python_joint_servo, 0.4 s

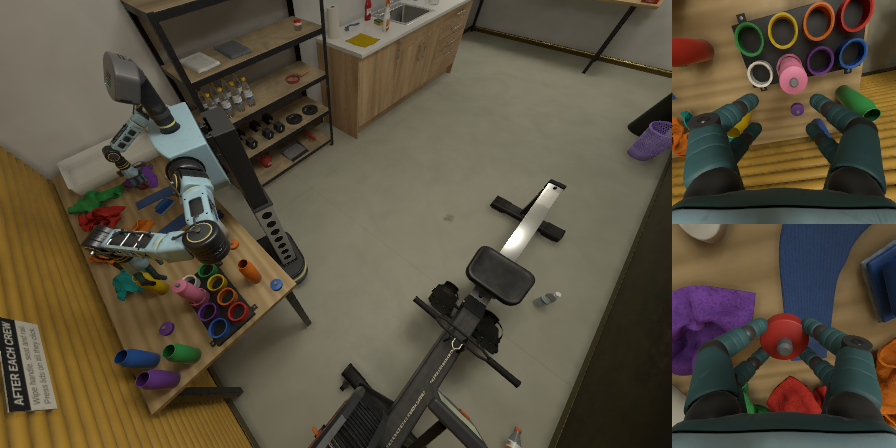R joints 38 77 -62 87 80 -66 -81, 410 -482 889, 0 0 -100, 0 100 0, 32, tips 19 -24 130, 19 25 131, -19 25 130, -19 -24 130. L joints 38 97 -35 135 96 -89 -49, 329 333 1102, 0 1 -100, 0 100 1, 52, tips 19 34 131, 19 -34 131, -19 -34 131, -19 34 131. Torso joints 813. Base. Camera -60 975 1869, -26 -49 -83, -84 54 -5
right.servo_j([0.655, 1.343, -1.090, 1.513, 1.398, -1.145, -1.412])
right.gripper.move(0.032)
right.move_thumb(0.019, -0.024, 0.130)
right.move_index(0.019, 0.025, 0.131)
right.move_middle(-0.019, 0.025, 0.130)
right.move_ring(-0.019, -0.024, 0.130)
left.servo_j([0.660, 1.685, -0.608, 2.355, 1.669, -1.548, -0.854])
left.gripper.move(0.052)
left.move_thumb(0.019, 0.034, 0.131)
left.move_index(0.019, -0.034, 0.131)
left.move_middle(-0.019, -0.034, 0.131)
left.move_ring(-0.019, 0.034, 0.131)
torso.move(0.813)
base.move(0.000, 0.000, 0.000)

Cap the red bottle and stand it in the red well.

right.servo_j([0.653, 1.356, -1.091, 1.542, 1.392, -1.144, -1.392])
right.gripper.move(0.017)
right.move_thumb(0.019, 0.004, 0.118)
right.move_index(0.019, -0.017, 0.107)
right.move_middle(-0.019, -0.016, 0.108)
right.move_ring(-0.019, 0.017, 0.107)
left.servo_j([0.662, 1.722, -0.622, 2.359, 1.683, -1.517, -0.874])
left.move_index(0.019, -0.034, 0.132)
left.move_ring(-0.019, 0.034, 0.132)
base.move(-0.021, 0.032, 0.087)
